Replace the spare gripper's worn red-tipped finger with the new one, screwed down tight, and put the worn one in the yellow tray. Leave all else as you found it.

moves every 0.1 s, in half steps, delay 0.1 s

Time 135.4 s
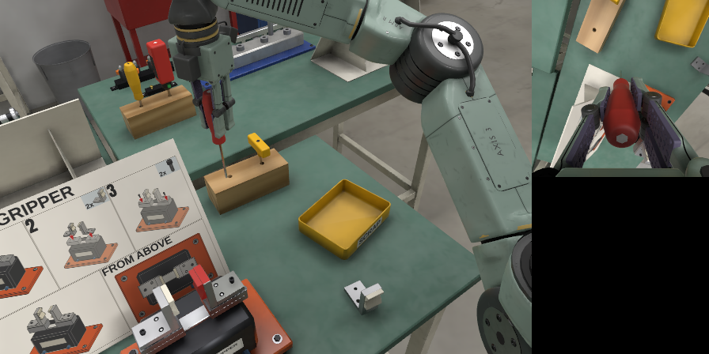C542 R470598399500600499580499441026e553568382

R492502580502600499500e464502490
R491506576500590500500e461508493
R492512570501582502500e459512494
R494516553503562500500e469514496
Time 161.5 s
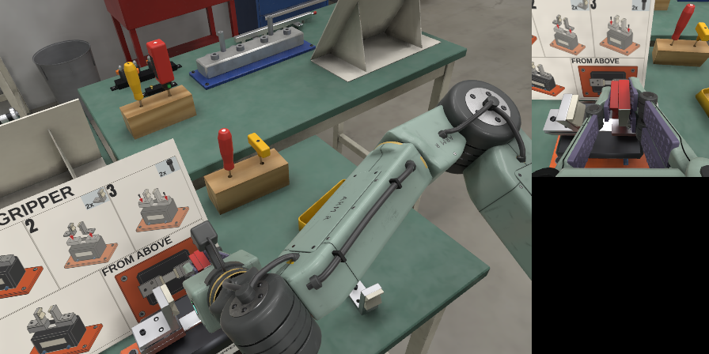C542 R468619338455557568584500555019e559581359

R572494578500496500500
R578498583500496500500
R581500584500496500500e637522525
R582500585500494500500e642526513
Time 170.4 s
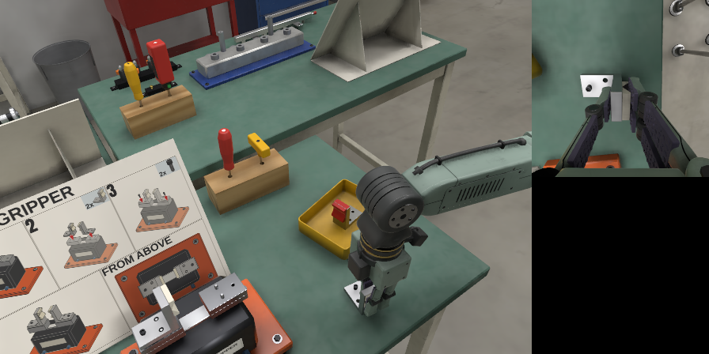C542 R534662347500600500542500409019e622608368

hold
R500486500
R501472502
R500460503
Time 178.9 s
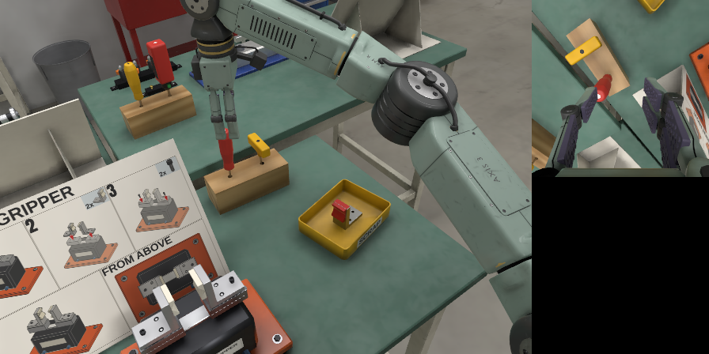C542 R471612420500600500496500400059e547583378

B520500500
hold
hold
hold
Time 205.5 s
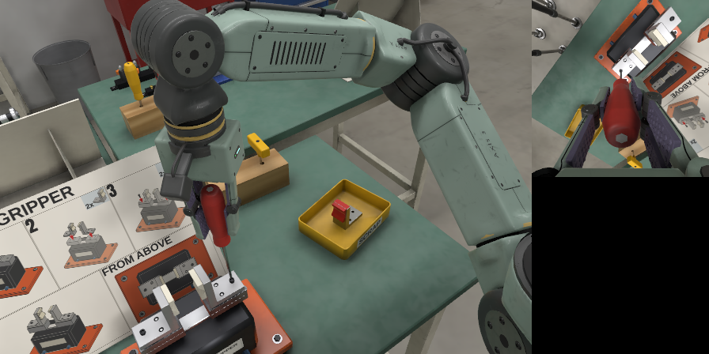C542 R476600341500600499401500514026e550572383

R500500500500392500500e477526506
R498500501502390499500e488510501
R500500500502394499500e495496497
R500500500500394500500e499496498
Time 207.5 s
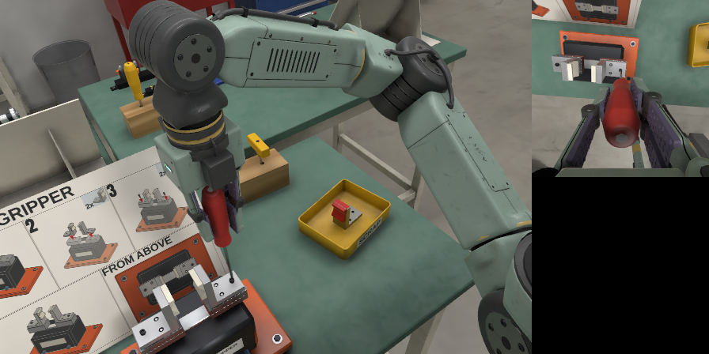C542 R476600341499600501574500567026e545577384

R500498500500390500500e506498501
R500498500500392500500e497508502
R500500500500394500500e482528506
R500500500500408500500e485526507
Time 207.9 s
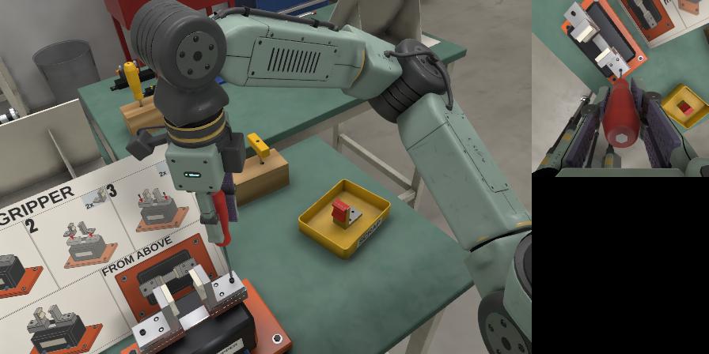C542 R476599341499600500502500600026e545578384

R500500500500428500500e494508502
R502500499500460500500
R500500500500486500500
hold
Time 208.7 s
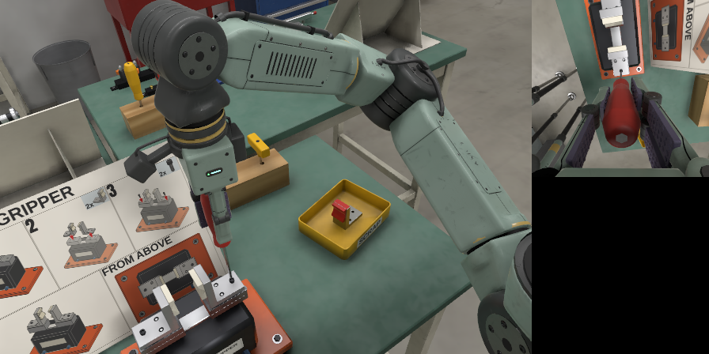C542 R476600341499600500460500592026e543582385

R500516500500504500500
R500510500500526500500e513490500
R500506500499556498500e522474495
R500506500499582498500
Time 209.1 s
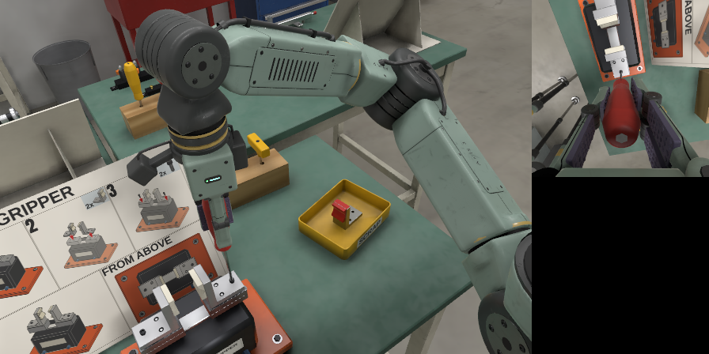C542 R476602341498600500473500596026e544582386

R500506500500600500500e529456488
R500506500500608500500e533448484
R498506501500608500500
R498506501500610497500e511476489
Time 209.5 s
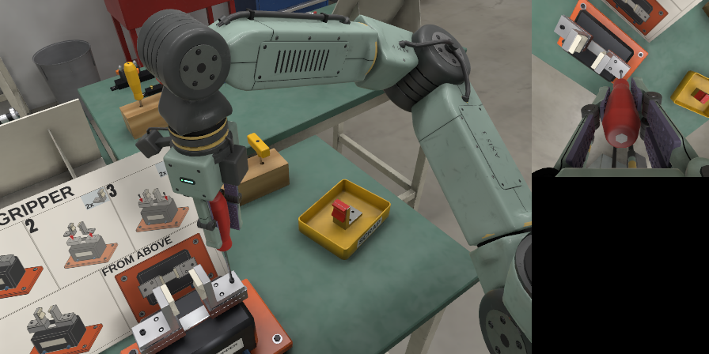C542 R476602341498600500544501590026e550573384

R498506501500610497500e496498498
R500506500500610497500e491506502
R500506500500610500500e499498498
R500506500500610500500e499500498
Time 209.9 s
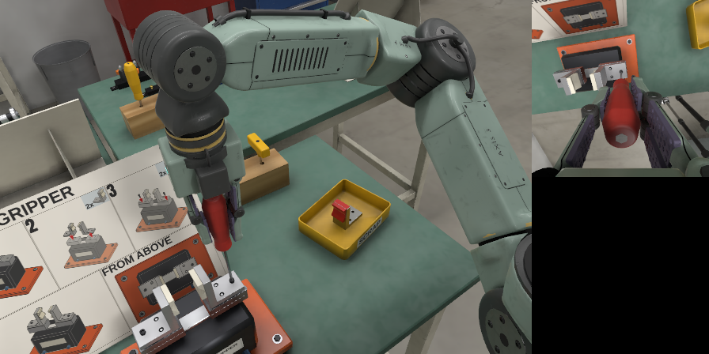C542 R476602341499600501595501531026e551570382

R501506502499612498500e496504501
R500506503499608498500e499498498
R501506502499608498500e500498500
R500506500499608498500e496504501
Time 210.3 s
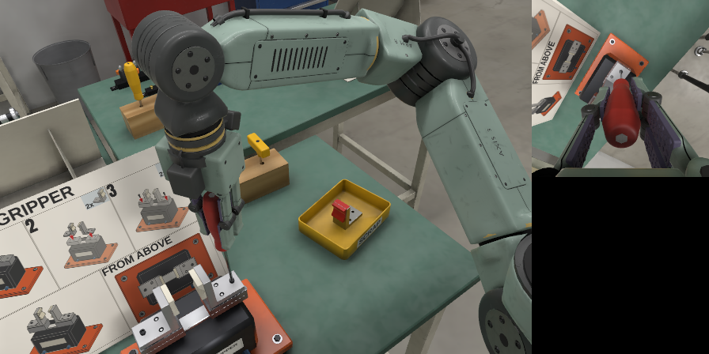C542 R476602341500600501588501452026e551570382

R500506500499608498500e499498498
R500506500499612498500e500500500
R503506500499610498500e498506504
R503506500499610498500e498508504
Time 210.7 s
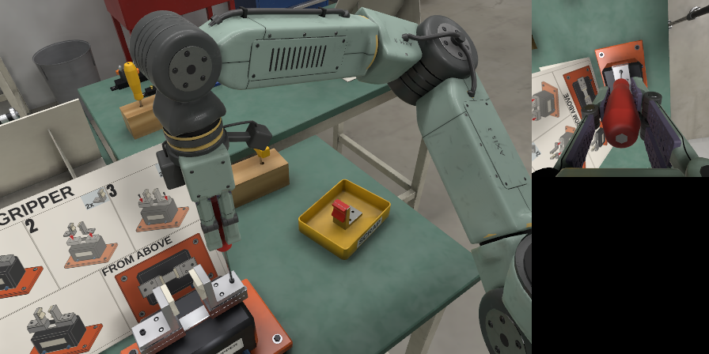C542 R476602341501600501527501404026e551569381

R502506499499610498500e500506503
R502506499499610498500e501504502
R502506499499608498500e504502502
R502506499499608498500e502504503
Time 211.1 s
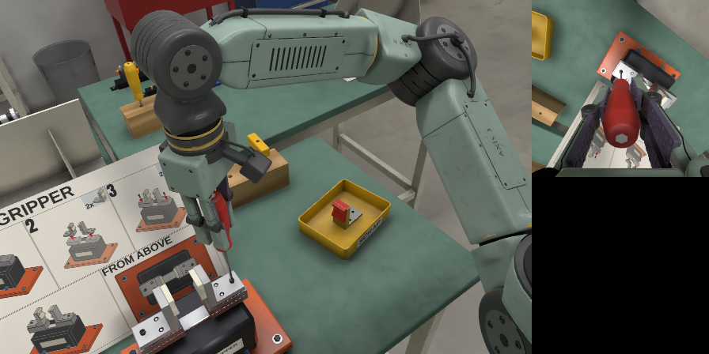C542 R476602341501600500449501414026e551570382

R502506499499610498500e499510506
R502506499497610500500e504502502
R502506499497610500500e507500502
R500506497500610500500e501506504
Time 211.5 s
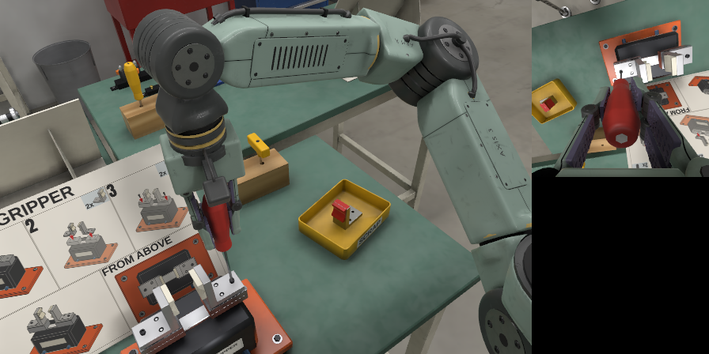C542 R476602341500600499402500478026e552570382

R499506498499606498500
R499506498499594498500e514482492
R500504500500574500500e506498501
R500494500500542500500
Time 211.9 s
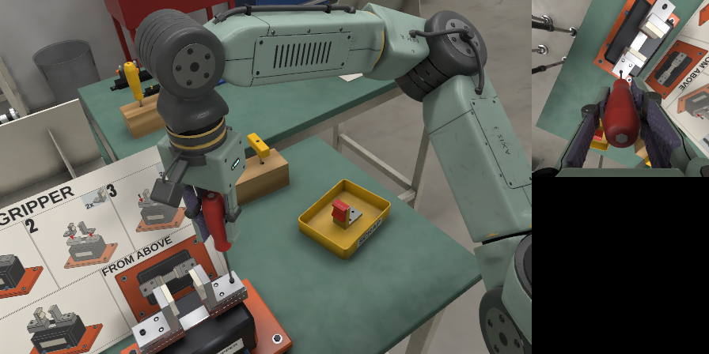C542 R476602341500600499412500547026e553567381

R500484500499512498500
R502482499500476500500
R500492500500444500500
R498500501500418500500e477534513
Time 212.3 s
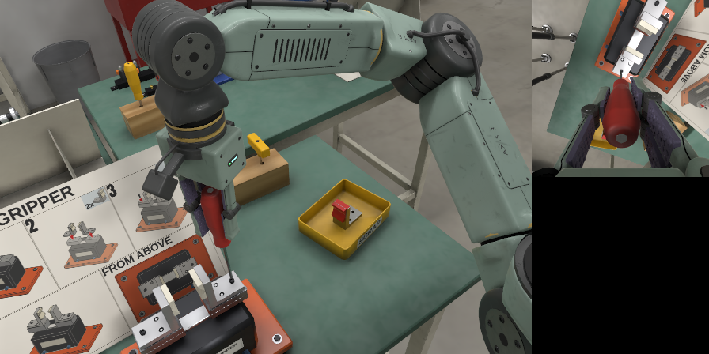C542 R476600341500600499411500546026e552568381

R498502501500400500500e474536513
R500498500500394500500
R500500500500394500500e481520505
R500502500500392500500e491508502
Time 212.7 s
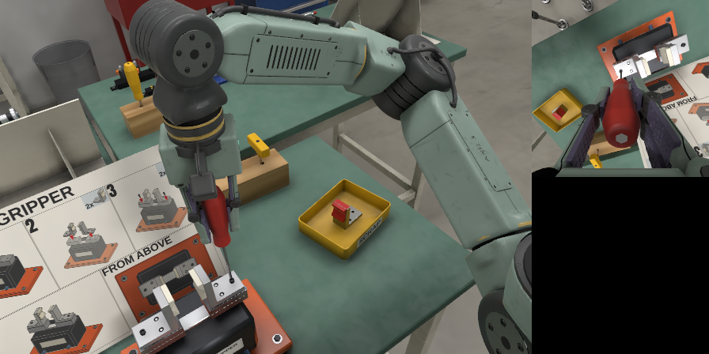C542 R476600341500600499403500475026e546576384

R500500500502390499500e496500498
R500500500500390500500e500494497
R500500500500390500500e499498498
R500498500500390500500e497500500
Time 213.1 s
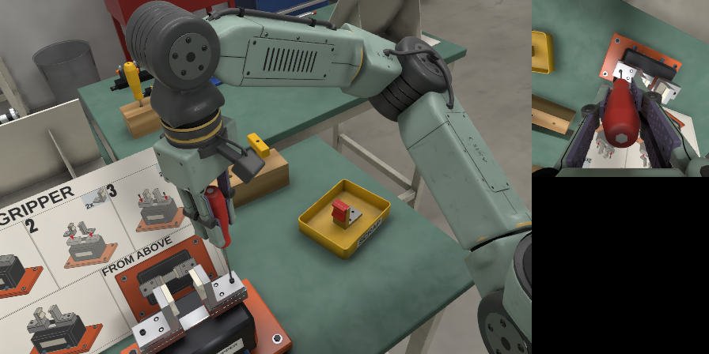C542 R476600341501600499451500413026e545577384

R500500500500392500500e503494498
R500500500500392500500e499498498
R500500500500394500500e497502500
R499500498500394500500e500500500
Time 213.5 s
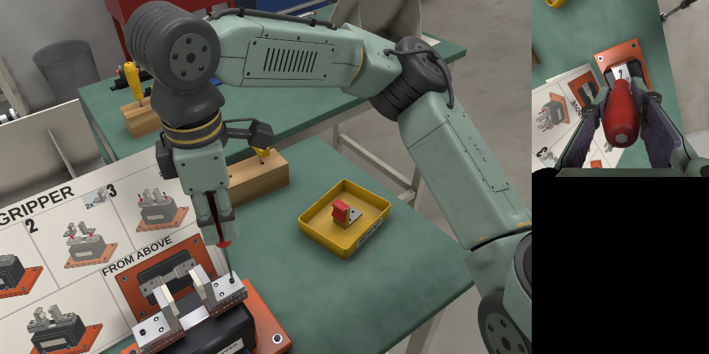C542 R476600341501600500530500405026e545577384

R499500498500392500500e500500500
R500498500500390500500e503500500
R500500500500392500500e503498500
R500500500500394500500e504500502
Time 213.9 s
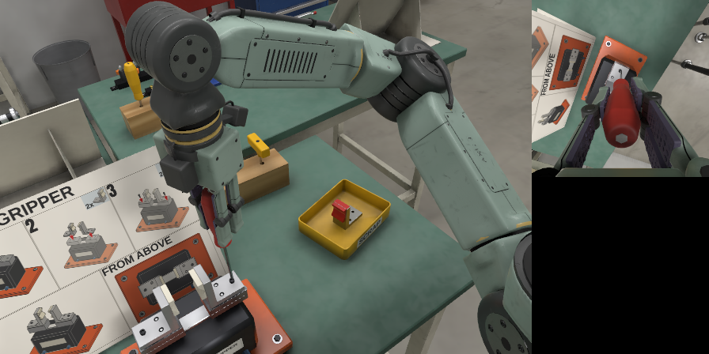C542 R476600341501600501589500455026e545577384

R500500500500392500500e504500502
R500500500500390500500e504500502
R500498500500390500500e500506503
R500498500500392500500e501504502
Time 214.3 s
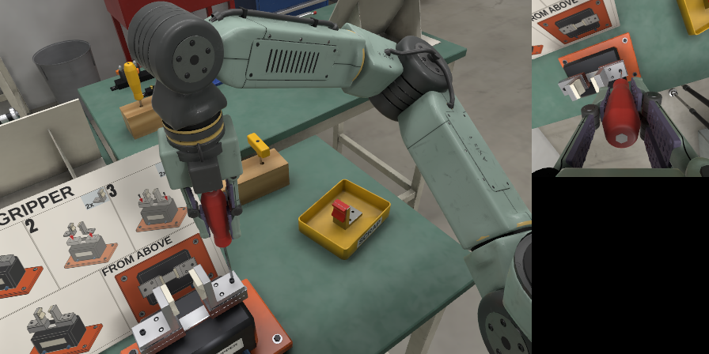C542 R476600341500600501594500533026e545577384

R500500500500392500500e506498501
R502500499500394500500e501502502
R502500499500392500500e501502502
R500500500500392500500e492512503
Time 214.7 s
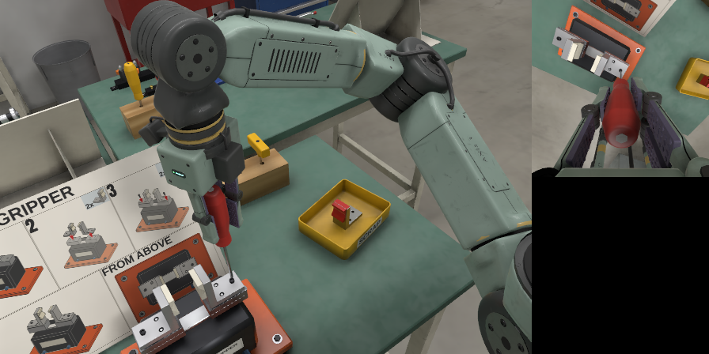C542 R476600341499600500541500591026e546577384

R500498500500396500500e497508502
R500500500500408500500e494510502
R500500500500430500500
R500500500500460500500e490514503
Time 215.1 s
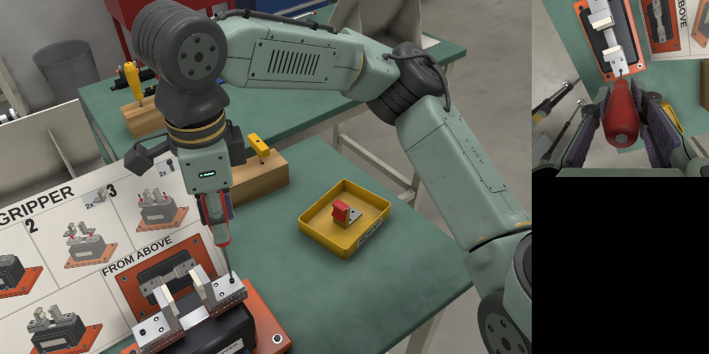C542 R476600341499600500471500596026e545579385

hold
hold
hold
R500504500
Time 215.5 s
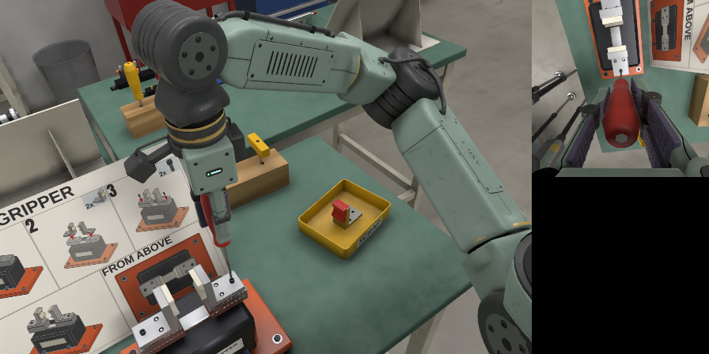C542 R476600341499600500460500592026e543581385

R500510500
R500514500
R500516500499504498500
R500510500500526500500e510492500
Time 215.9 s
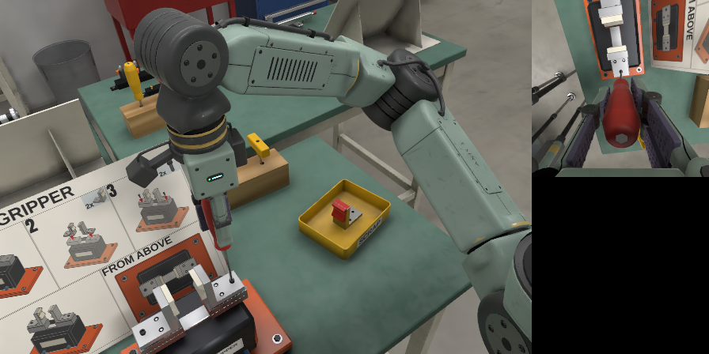C542 R476602341499600500460500592026e543582386

R500506500500554500500e520476497
R500506500499582498500
R498506501499602498500e531456488
R499506498499608498500
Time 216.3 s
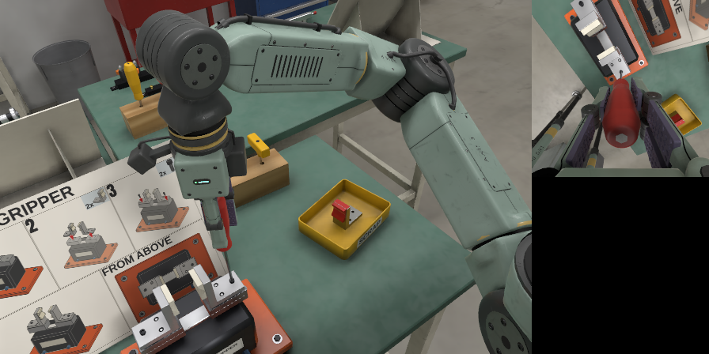C542 R476602341498600500506500600026e547578385

R500506500500608500500
R500506500500610500500e514474489
R498506501499608498500e500494497
R498506501499612498500e493504501
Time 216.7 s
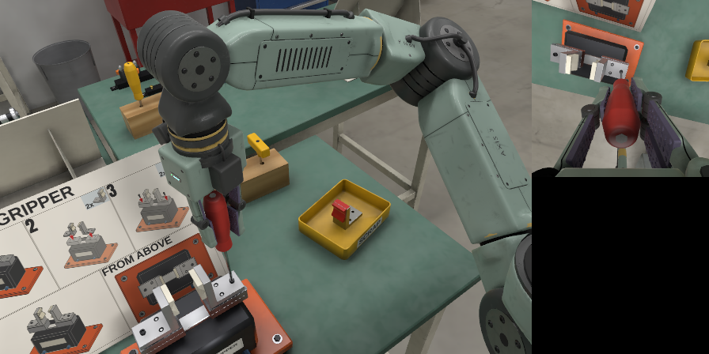C542 R476602341498600501575501566026e552570382

R498506501499610498500e494504499
R500506500499608498500e497502500
R500506500499608498500e497500500
R500506500499612498500e497500500
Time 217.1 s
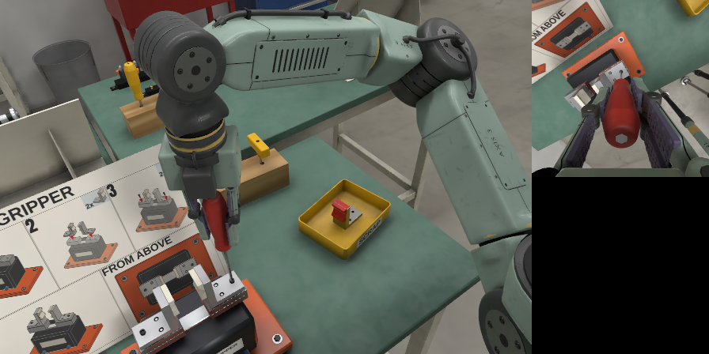C542 R476602341499600501600501491026e551570382

R500506500499610498500e497502500
R500506500499612498500e498502501
R503506500499608498500e498500501
R502506499499610498500e500502503
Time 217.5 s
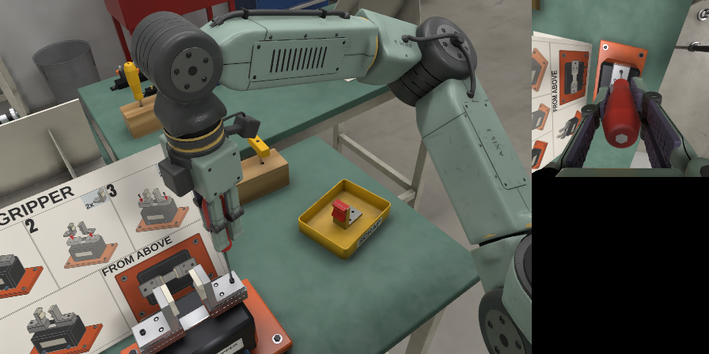C542 R476602341500600501562501421026e551569382

R502506499499608498500e498504501
R502506499499610498500e500502500
R502506499499610498500e501504502
R502506499497612500500e499510506
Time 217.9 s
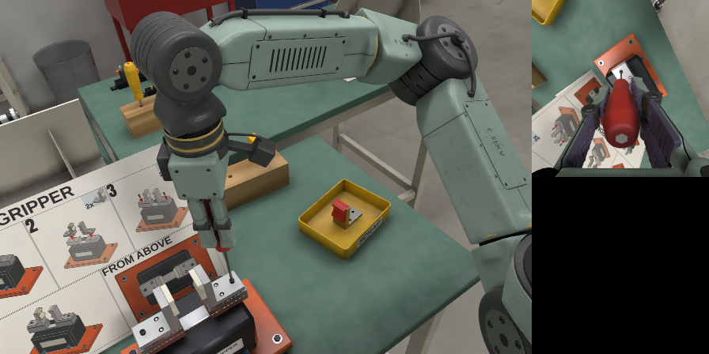C542 R476602341501600501487501401026e551569381

R502506499497610500500e502504503
R500506500497610500500e504500502
R500506500499612498500e501506504
R502506499499610498500e498512507
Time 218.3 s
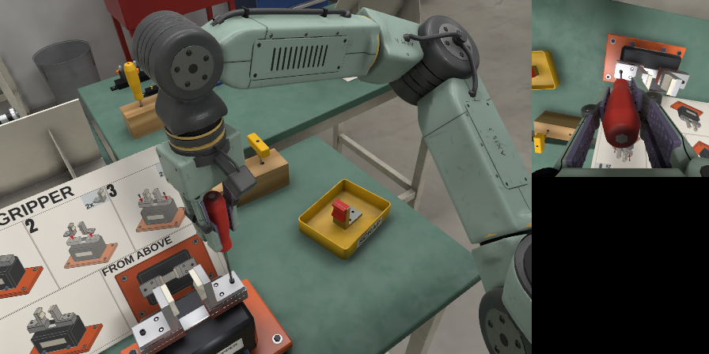C542 R476602341501600500419500441026e552569382

R502506499499610498500e504502502
R502506499500610500500e504500502
R500506497500606500500
R499506498499592498500e508492497
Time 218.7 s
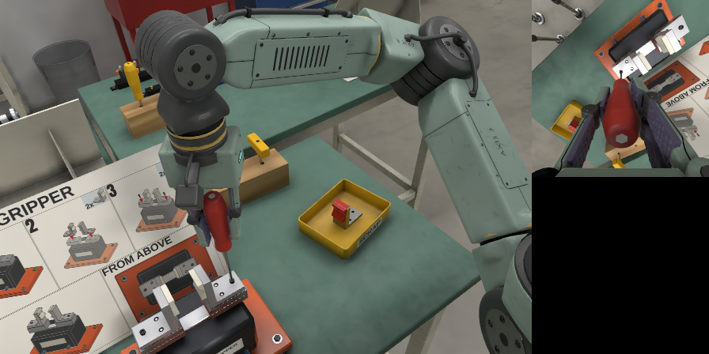C542 R476602341500600499402500518026e552570382

R500504500499572498500e501504502
R500494500499540498500
R500482500499510498500
R502482499500476500500
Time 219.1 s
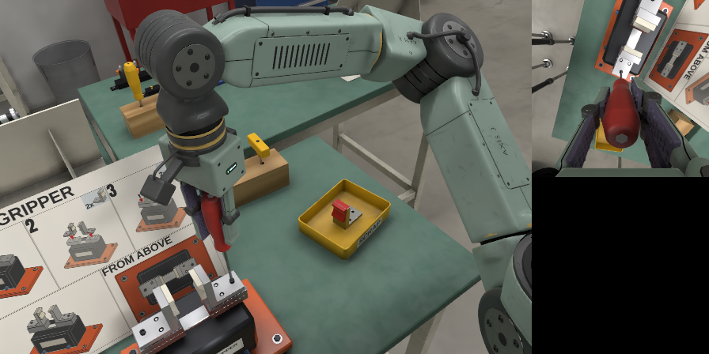C542 R476602341500600499418501557026e553568381

R500492500501446502500
R498500501500418500500e477532513
R498500501499402498500e476532511
R500500500500394500500
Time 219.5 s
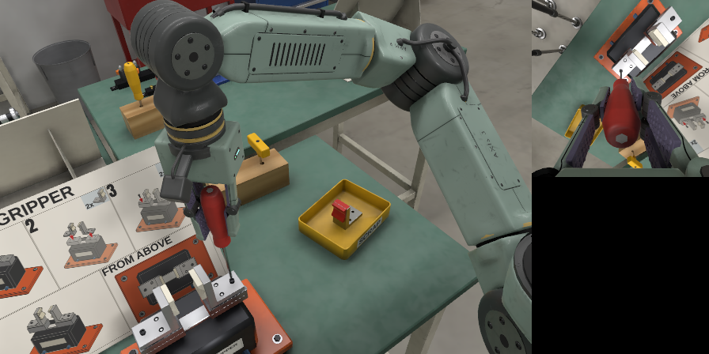C542 R476600341500600499401500515026e550572383

R500500500500392500500e479526506
R500500500500390500500e491508502
R500500500502390499500e499496498
R500500500500390500500e499498498
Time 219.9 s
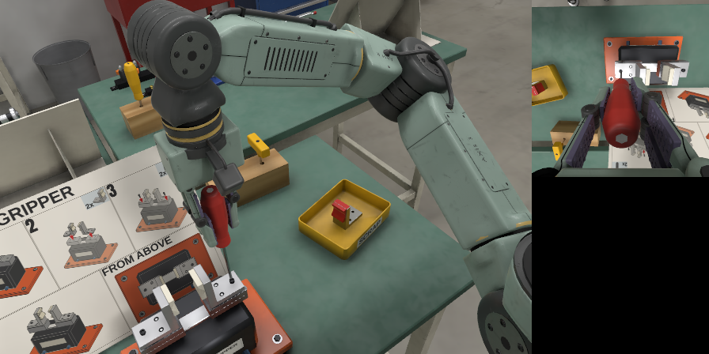C542 R476600341501600499420500439026e545577384

R500500500500392500500e499500498
R500500500500394500500e499498498
R500500500500390500500e502496499
R500500500500392500500e496504501
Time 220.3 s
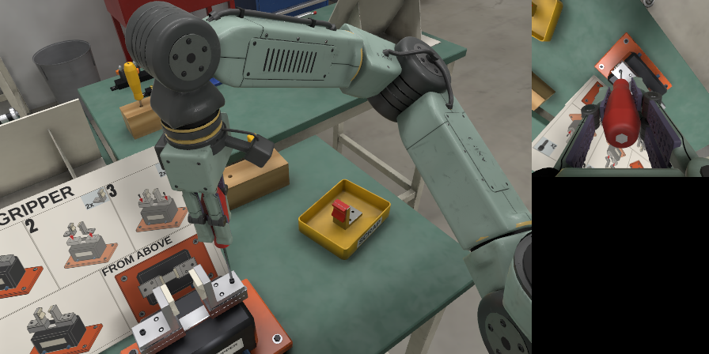C542 R476600341501600500489500401026e545577384

R500500500500394500500e498502501
R499500498500392500500e503494498
R499498498500390500500e500500500
R500498500500392500500e500500500
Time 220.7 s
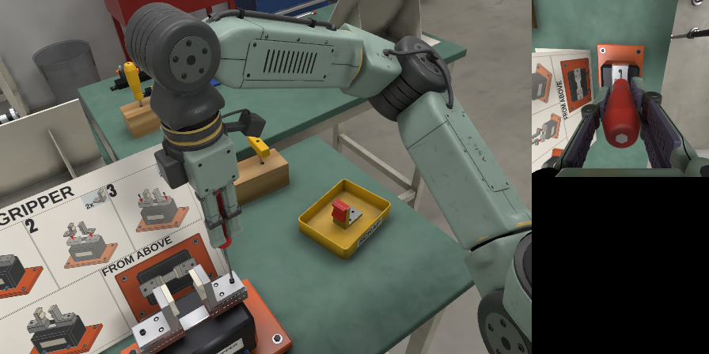C542 R476600341501600501564500423026e545577384

R498500501500390500500e506496501
R500500500500392500500e504502502
R500500500500390500500e504502502
R500500500500390500500e500506503
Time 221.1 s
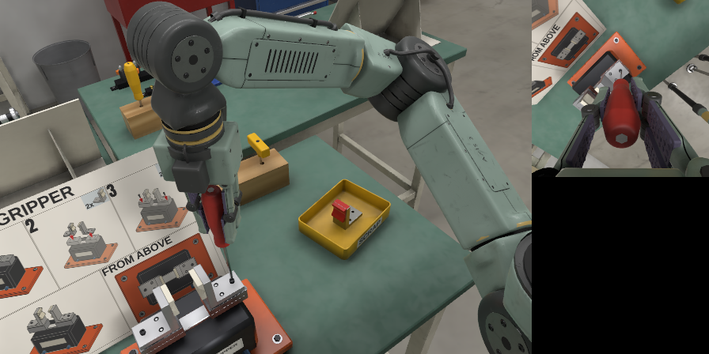C542 R476600341500600501600500493026e545577384

R500500500500392500500e501502502
R502500499500392500500e506496501
R502500499500394500500e501502502
R500498500500392500500e501504502
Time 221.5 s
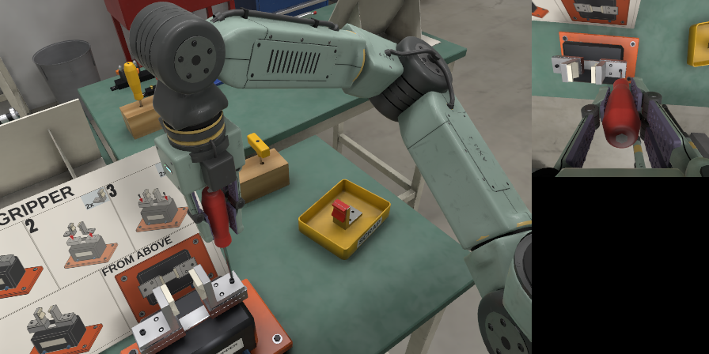C542 R476600341499600501574500567026e546577384

R500500500500392500500e504496499
R500500500500392500500e497508502
R502498499500396500500e491516505
R500500500500410500500e494510502
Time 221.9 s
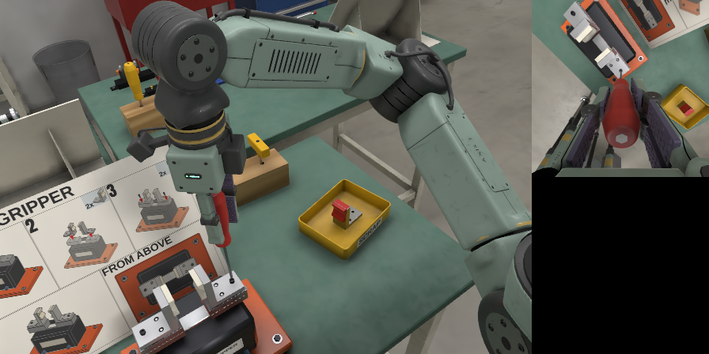C542 R476600341499600500503500600026e546578385

R500500500500426500500e491510502
R500500500500458500500
hold
hold
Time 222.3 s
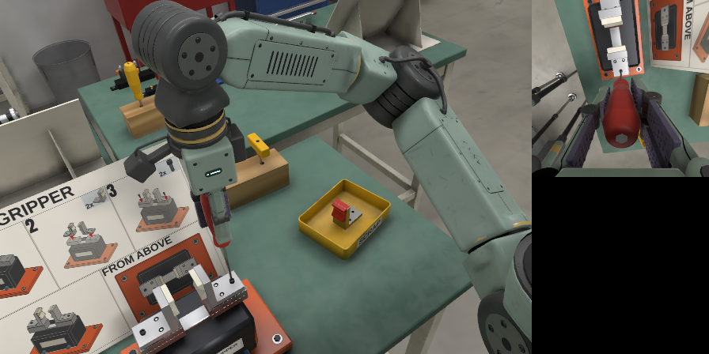C542 R476600341499600499460500592026e544581385

hold
R500504500
R500510500
R500516500
R500518500500504500500
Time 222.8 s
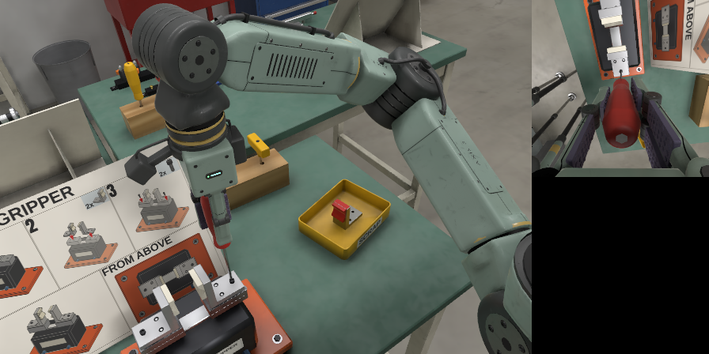C542 R476601341499600499461500592026e544581386

R500512500500526500500e513490500
R500510500499554498500e520476497
R498512501499582498500e525468493
R498512501499600498500e530460489
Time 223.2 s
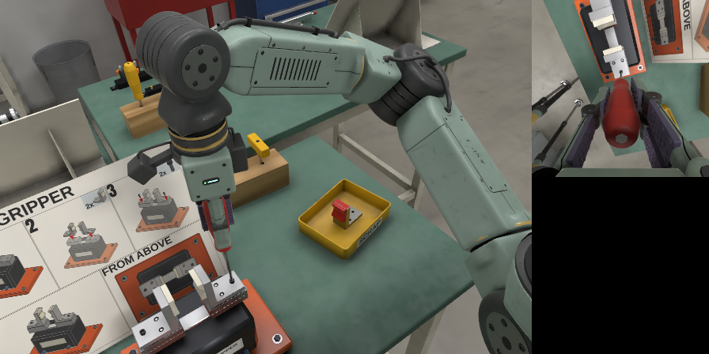C542 R476602341498600500479500598026e546579385

R498514501499610498500e532454485
R500516500500610500500e521470488
R500516500502608499500e508492497
R498518501499610498500e498504501
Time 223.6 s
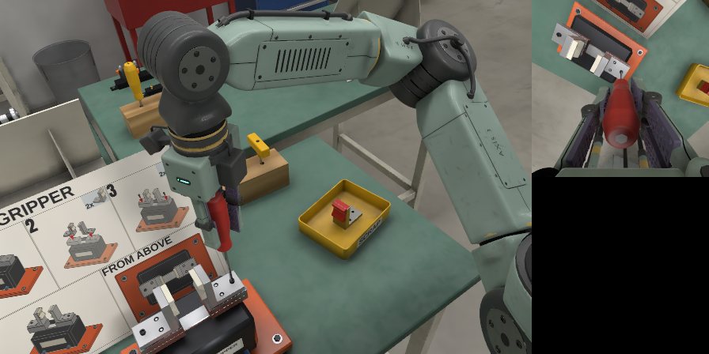C542 R476603341498600500553501585026e552571383

R497518502498610497500e498504501
R498520501499608498500e498504501
R498520501499610498500e500506503
R500520503499612498500e498506504
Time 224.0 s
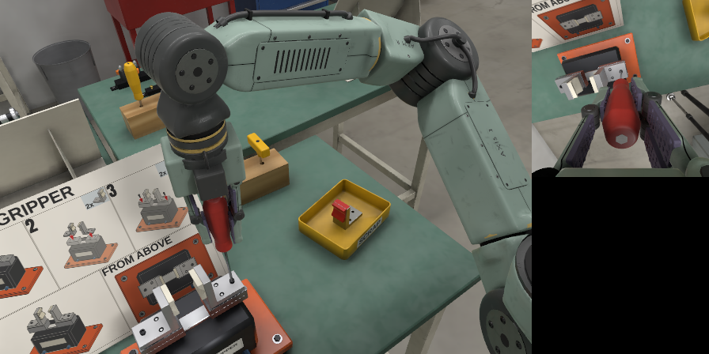C542 R476603341499600501598501521026e551570382

R498520504499610498500e498506504
R500520503499608498500e498506504
R500520503499612498500e500506503
R500520503499610498490e500506503
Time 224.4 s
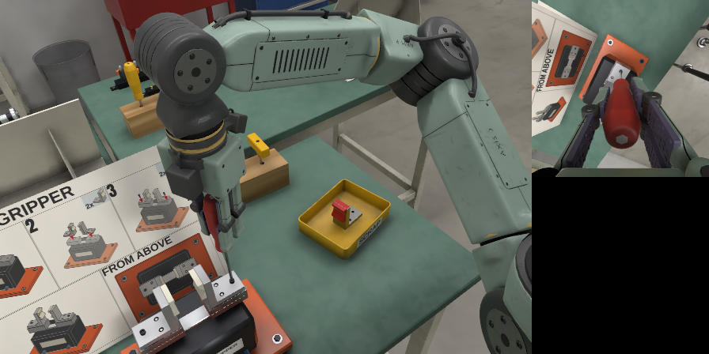C542 R476603341499600501582501443026e551570382

R500520503500610497500e498508504
R501520502500610497500e498506504
R501520502499610498500e501506504
R501520502498610497500e501508504
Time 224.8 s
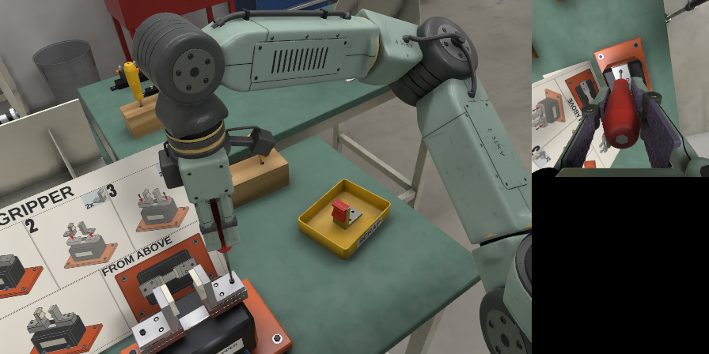C542 R476603341500600501516501401026e551570382

R501520502498610497500e497514505
R500520500498610497500e501506504
R500520500498612497500e502504503
R500520500499610498500e501512507
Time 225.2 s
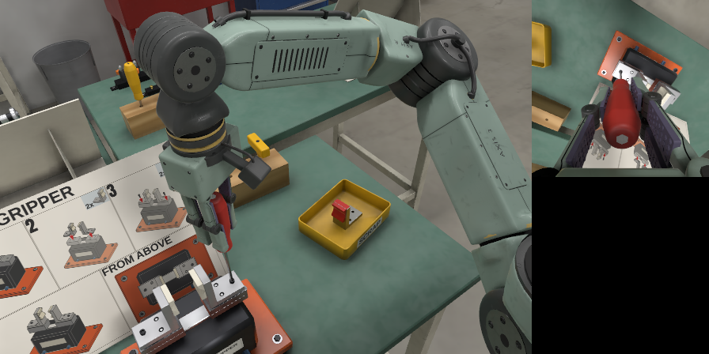C542 R476603341500600500440500420026e551570382

R500520500499610498500e504508505
R500520500498612497500e505504503
R500520500498612497500e501510507
R500520500499610498500e507500502
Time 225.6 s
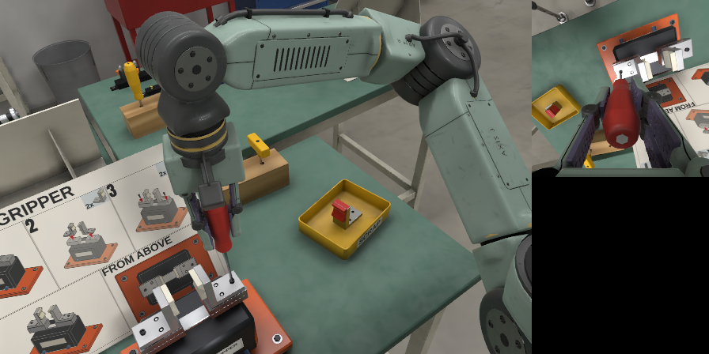C542 R476603341500600500401500487026e552569382

R498520501499592498500e515488496
R498520501499576498500e507502502
R498520501499542498500e496514508
hold
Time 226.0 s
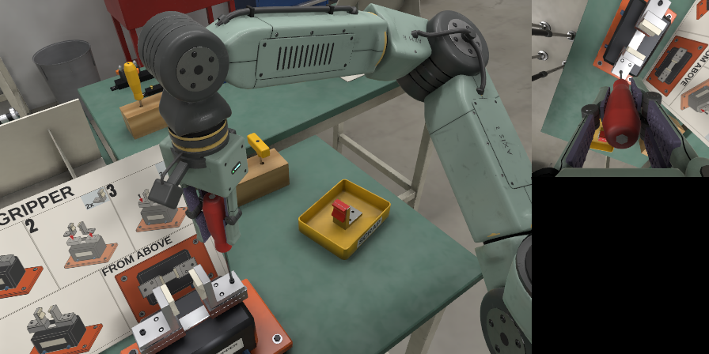C542 R476603341499600499415499553026e553568381

R498520501499504498500
hold
hold
R498508501
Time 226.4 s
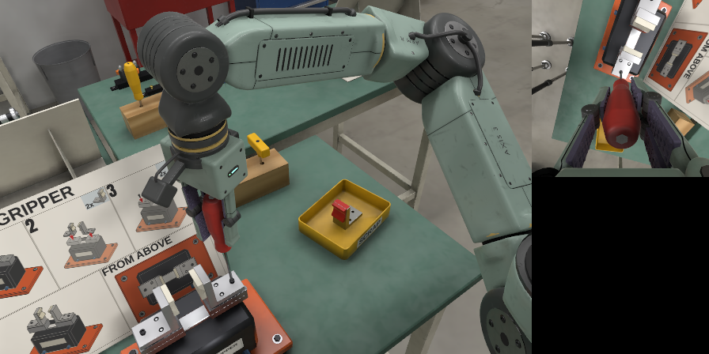C542 R476603341499600500419499558026e553568382

R500496503
R499482506
R500468510500498500500
R497474522500490500500
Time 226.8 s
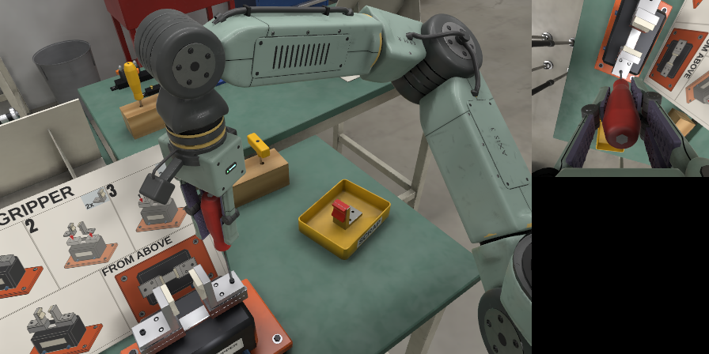C542 R476601341500600499419501558026e553568381

R494486541500478500500
R492496567500462500500
R491500589502446499500
R489502605503428500500e495544522
